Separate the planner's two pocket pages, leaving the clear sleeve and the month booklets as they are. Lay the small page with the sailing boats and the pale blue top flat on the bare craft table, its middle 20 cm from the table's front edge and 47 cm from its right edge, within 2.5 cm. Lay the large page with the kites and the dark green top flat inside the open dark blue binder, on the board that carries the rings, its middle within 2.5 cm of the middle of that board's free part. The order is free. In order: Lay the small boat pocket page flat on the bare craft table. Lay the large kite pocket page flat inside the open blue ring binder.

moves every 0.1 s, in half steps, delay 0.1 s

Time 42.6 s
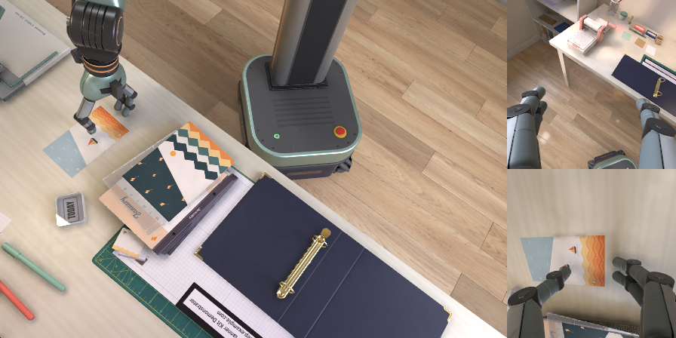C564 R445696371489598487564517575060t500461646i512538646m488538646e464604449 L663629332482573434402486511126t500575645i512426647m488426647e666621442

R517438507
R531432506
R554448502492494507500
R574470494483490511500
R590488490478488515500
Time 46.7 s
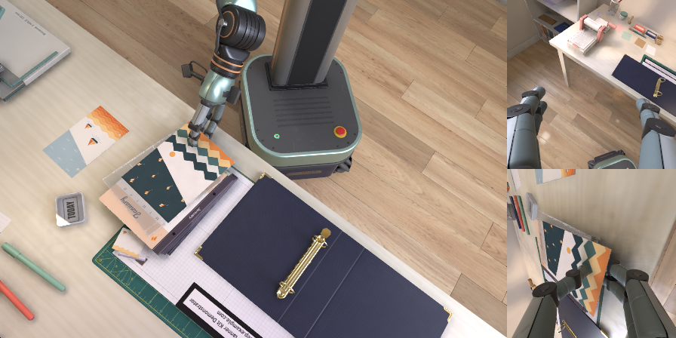C564 R492697361469576442536566566007t500487646i512511647m488511647e500625469 L664630332482573434402486511126t500575645i512426647m488426647e666621442

Rt500511495i500496497m500494497
R501498503t500509496
Rt500508497i500494498m500494497
hold
R500498504
R502498505
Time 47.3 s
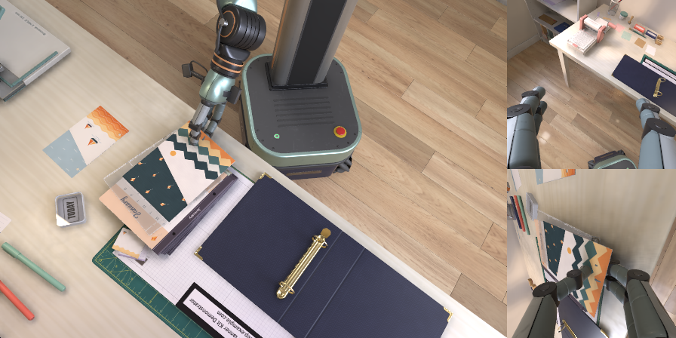C564 R492696361468575442536566566003t500490645i512511646m488510646e500625469 L664630332482573434402486511126t500575645i512426647m488426647e666621442

hold
hold
R499496502
R499482502498500499500
R498464499496500503500
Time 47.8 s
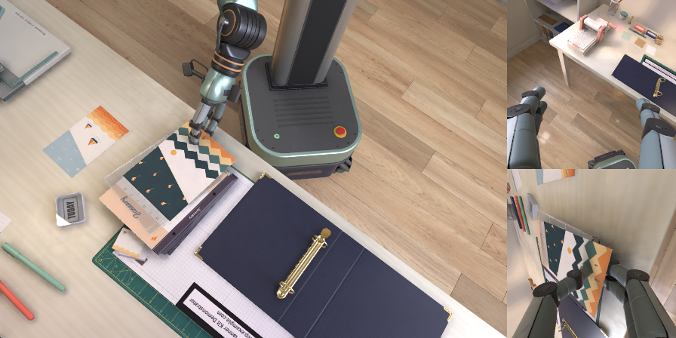C564 R492695362468575442536566566002t500491645i512510646m488510646e499625470 L664630332482573434402486511126t500575645i512426647m488426647e666621442

R497444496494500503500
R496430491491500504500
R489418483490500506500
R484414475489500508500i500495498
R480412466487500507500m500496499
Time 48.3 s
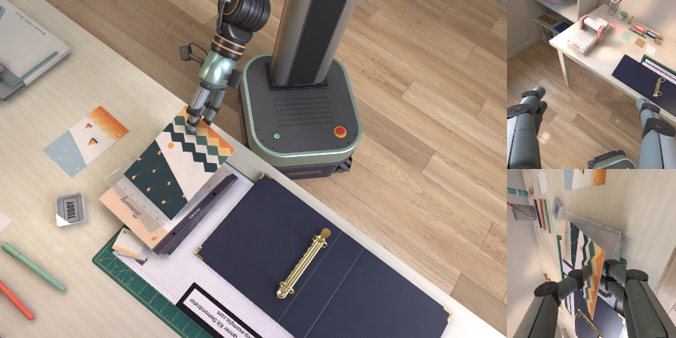C564 R490677358465569436533572561000t500493644i512508645m488508645e493622472 L664629332482573434402486511126t500575645i512426647m488426647e666621442

R481416464488500505500
R485424474
R493436487496500503500
R499460497
hold
